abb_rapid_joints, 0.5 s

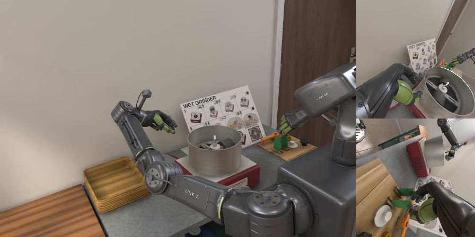R joints 83 74 -87 75 137 -59 -116, 542 -422 100, 58 5 -81, 1 100 7, 23, tips 15 28 124, 24 66 125, 6 66 125, -10 40 66, -21 39 60. L joints 82 19 -26 40 88 -94 2, 617 136 264, -40 -62 -67, -84 54 1, 26, tips 15 -26 124, 24 -67 125, 6 -68 125, -10 -40 66, -21 -39 59. Torso joints 313. Base. Camera -290 590 748, 81 -43 -40, -50 -86 -8
T_ROB_R: MoveAbsJ [83.5,74.0,-86.9,74.6,136.9,-59.2,-115.7], vmax, fine, tool0;
T_ROB_R: g_MoveTo 23.3;
T_ROB_R: Set_thumb [14.6,27.6,124.4];
T_ROB_R: Set_index [23.7,65.8,125.2];
T_ROB_R: Set_middle [6.2,66.2,125.5];
T_ROB_R: Set_ring [-9.8,40.3,66.1];
T_ROB_R: Set_little [-21.3,39.1,59.5];
T_ROB_L: MoveAbsJ [82.1,19.5,-26.5,40.0,87.7,-93.9,1.6], vmax, fine, tool0;
T_ROB_L: g_MoveTo 26.5;
T_ROB_L: Set_thumb [14.6,-26.1,123.9];
T_ROB_L: Set_index [24.0,-67.5,125.5];
T_ROB_L: Set_middle [6.3,-67.6,125.1];
T_ROB_L: Set_ring [-9.8,-40.2,65.9];
T_ROB_L: Set_little [-21.2,-38.9,59.5];
Set_torso [313.3];
Set_base [0.0,0.0,0.0];

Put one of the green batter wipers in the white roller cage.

T_ROB_R: MoveAbsJ [80.6,74.0,-86.9,75.1,137.7,-56.3,-117.6], vmax, fine, tool0;
T_ROB_R: g_MoveTo 23.5;
T_ROB_R: Set_thumb [14.7,27.7,124.1];
T_ROB_R: Set_index [23.7,65.9,125.2];
T_ROB_R: Set_middle [6.3,66.0,125.1];
T_ROB_R: Set_ring [-9.8,40.4,65.6];
T_ROB_R: Set_little [-21.0,39.1,59.5];
T_ROB_L: Set_index [24.0,-67.7,125.5];
T_ROB_L: Set_middle [6.3,-67.5,125.1];
T_ROB_L: Set_ring [-9.8,-40.1,65.9];
T_ROB_L: Set_little [-21.0,-39.5,58.8];
